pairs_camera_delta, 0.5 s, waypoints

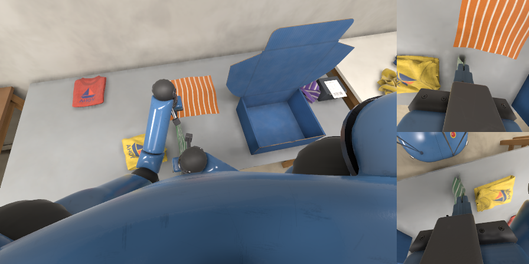R -67 136 658, -24 26 94, -96 9 -27, 2. L -114 -90 757, 0 22 98, 98 -18 4, 2. Base. Camera 1594, 0 -40 -92

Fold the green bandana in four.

R: position x=+18 y=-1 z=+15 rotation rx=-1.3 ry=-2.8 rz=+0.7 grip=+1 | L: position x=+18 y=-2 z=+16 rotation rx=-2.2 ry=-2.8 rz=+1.2 grip=+2 | base forward=+0 left=+0 turn_left=+0.0
